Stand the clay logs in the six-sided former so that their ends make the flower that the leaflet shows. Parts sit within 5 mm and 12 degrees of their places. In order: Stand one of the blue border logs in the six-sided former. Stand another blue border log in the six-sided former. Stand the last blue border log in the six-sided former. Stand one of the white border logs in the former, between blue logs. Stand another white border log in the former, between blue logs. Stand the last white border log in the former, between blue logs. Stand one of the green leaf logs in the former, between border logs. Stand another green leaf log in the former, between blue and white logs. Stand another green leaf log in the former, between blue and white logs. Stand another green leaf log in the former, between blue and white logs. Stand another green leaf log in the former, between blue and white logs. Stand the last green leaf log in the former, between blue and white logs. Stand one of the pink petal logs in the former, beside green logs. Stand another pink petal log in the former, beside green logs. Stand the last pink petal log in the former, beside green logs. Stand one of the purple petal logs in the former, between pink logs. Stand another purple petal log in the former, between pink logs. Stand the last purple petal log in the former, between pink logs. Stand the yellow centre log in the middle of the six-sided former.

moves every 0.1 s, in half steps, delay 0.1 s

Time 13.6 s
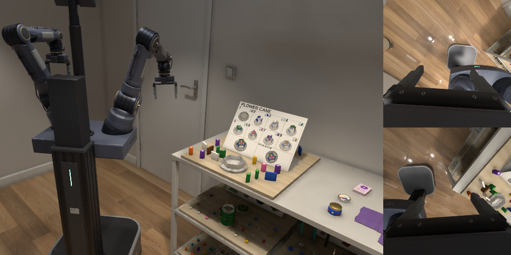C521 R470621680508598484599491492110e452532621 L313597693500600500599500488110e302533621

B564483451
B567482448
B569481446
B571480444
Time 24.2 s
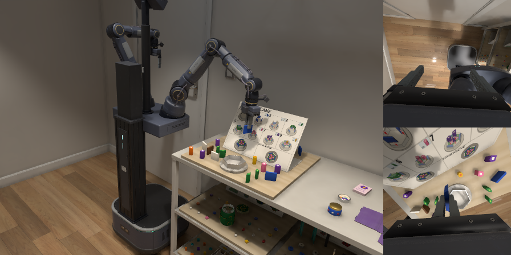C521 R580643618499600502545502410008e535545666 L434597803500600500575500434110e379533747

R467576399498458496500
R470572413498464498500
R476564432498472498500
R488546461498480498500
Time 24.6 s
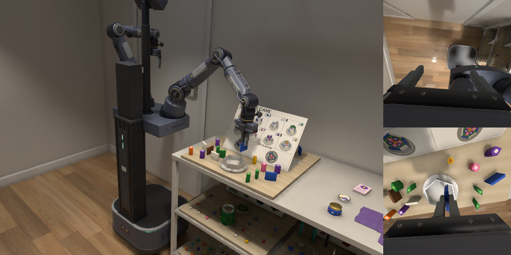C521 R573661596500600501570501429008e543559651 L434597803500600500575500434110e379533747

R494518485
hold
hold
hold
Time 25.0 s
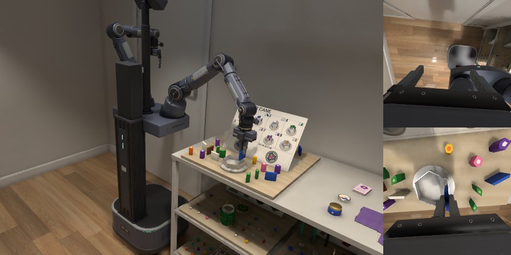C521 R572665592500600500574500433008e543561649 L434597803500600500575500434110e379532747

hold
hold
R498496502
hold
hold
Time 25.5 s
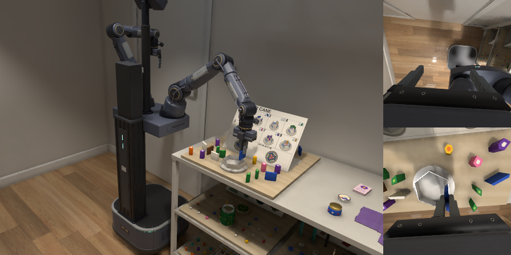C521 R572665592500600500574500433008e543561649 L434597803500600500575500434110e379533747

R498498502
hold
R498500502
R496516504
R497536506
R497544506e518524498
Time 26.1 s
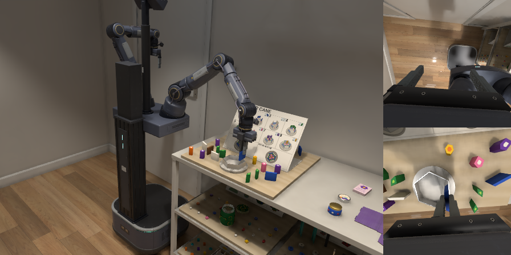C521 R572667593500600500574500433008e544561649 L434597803500600500575500434110e379533747

R498540504498500502500e518526498
R502536500e513526494
R502534496e511524489
R500522498e507516493
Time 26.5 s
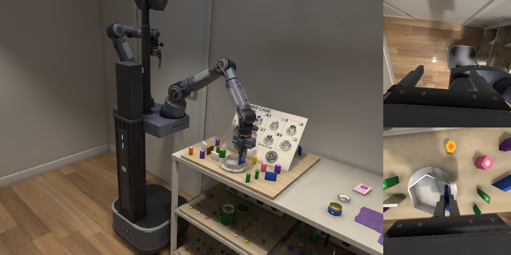C521 R572677593499600499574500433008e547568647 L434597803500600500575500434110e379533747

R500506500e504506498
R500498502500500498500
hold
hold
